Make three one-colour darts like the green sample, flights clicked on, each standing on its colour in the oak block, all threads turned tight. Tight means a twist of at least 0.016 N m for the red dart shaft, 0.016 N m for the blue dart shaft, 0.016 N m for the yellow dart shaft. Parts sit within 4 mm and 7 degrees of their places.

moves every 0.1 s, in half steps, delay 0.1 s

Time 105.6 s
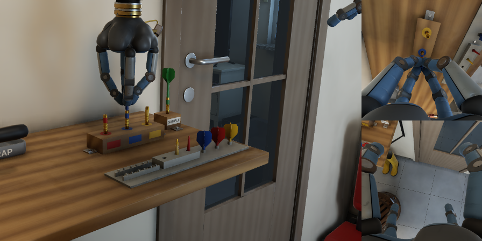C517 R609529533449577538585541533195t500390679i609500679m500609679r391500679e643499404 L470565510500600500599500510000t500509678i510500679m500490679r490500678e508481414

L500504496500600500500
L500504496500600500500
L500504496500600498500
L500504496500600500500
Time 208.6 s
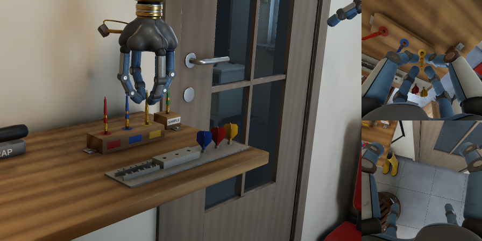C517 R609529533449577538585540533195t500390679i609500679m500609679r391500679e643499404 L480566520500600500447500585025t500523679i522500679m500478679r477500679e482464420

L502490496t500495500i496500500m500505500r505500500
L502478496
L504464496500496500500t500498500i498500500m500501499r502500499e486490500
L512456492500486500500t500495497i492500496m500509495r509500495
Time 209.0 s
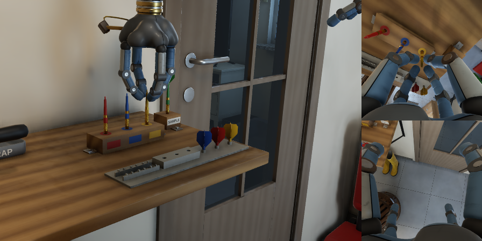C517 R609529533449577538585540533195t500390679i609500679m500609679r391500679e643499404 L481563520500600500447500585018t500519679i520500679m500481679r481500679e481464419

L528460486500466500500t500499500i498500500m500501500r501500500
L546472479498446498500
L562488473498430498500r497500502
L570502471498418500500
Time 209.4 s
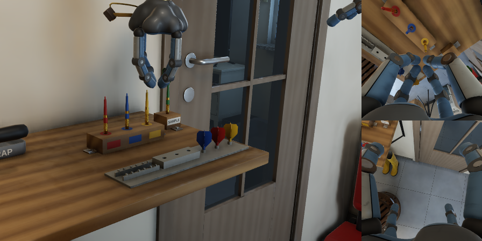C517 R609529533449577538585540533195t500390679i609500679m500609679r391500679e643499404 L488555517500600500424500565015t500517679i517500678m500483678r483500679e480467415

L572512469498414500500
L572518469500412500500
L574522469500410500500
L574526467498410500500
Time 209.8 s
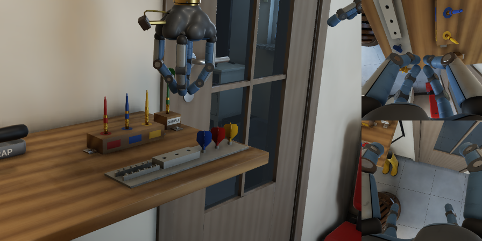C517 R609529533449577538585541533195t500390679i609500679m500609679r391500679e643499404 L504558511500600500400500504015t500518679i518500679m500483679r482500679e490477408

L570528469498410500500
L566528471500414502500e550528481
L552524477500432502500
L534518482500454500500
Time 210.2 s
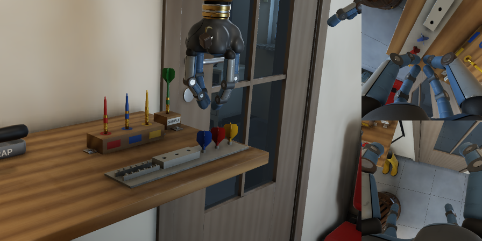C517 R609529533449577538585541533195t500390679i609500679m500609679r391500679e643499404 L519564505500600500418500442015t500518679i518500679m500483679r482500679e503486402

L516512490500474500500
hold
hold
hold
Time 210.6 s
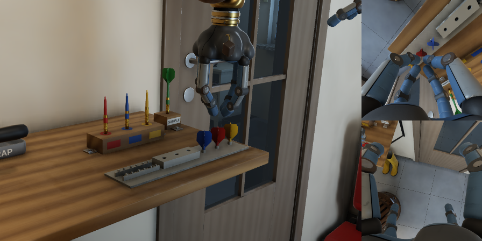C517 R609529533449577538585541533195t500390679i609500679m500609679r391500679e643499404 L522566503500600500429500429015t500518679i518500679m500483679r482500679e507488400

L500508496
L502518494502500498500
L502530494502498498500
L500536496502498500500
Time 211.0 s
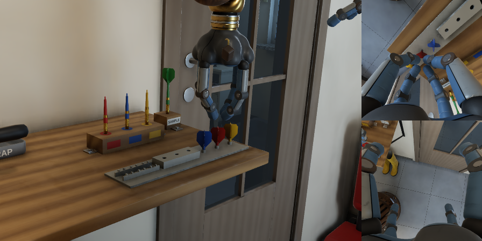C517 R609529533449577538585541533195t500390679i609500679m500609679r391500679e643499404 L522571503501600500430501429015t500518679i518500679m500483679r482500679e508488400

L498534496
L498530496
L500522498
L500514498
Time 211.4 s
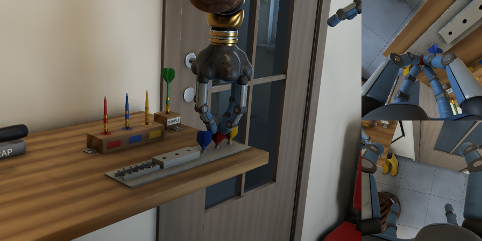C517 R609529533449577538585541533195t500390679i609500679m500609679r391500679e643499404 L522577503500600500430501429015t500518679i518500679m500483679r482500679e509488400

L500506498
hold
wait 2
Lt500495500i495500500m500505500r505500500
L500498498
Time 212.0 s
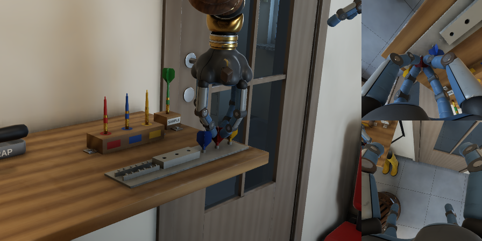C517 R609529533449577538585541533195t500390679i609500679m500609679r391500679e643499404 L522579503500600501430501429015t500518679i518500679m500483679r482500679e509488400

Lt500495500i495500500m500505500r506500500
Lt500495500i495500500m500506500r506500500
Lt500499499i498500499m500502499r502500499
Lt500492495i488500493m500513492r512500492
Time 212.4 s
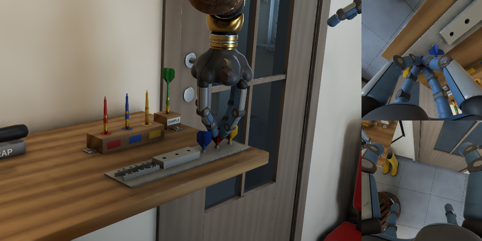C517 R609529533449577538585541533195t500390679i609500679m500609679r391500679e643499404 L522578503500600501430501429006t500513680i513500680m500487681r487500680e509488400

Lt500485490i478500485m500523484r522500484
Lt500480486i472500479m500529479r529500479
L500494498t500481488i473500481r527500481
L500488498m500527481
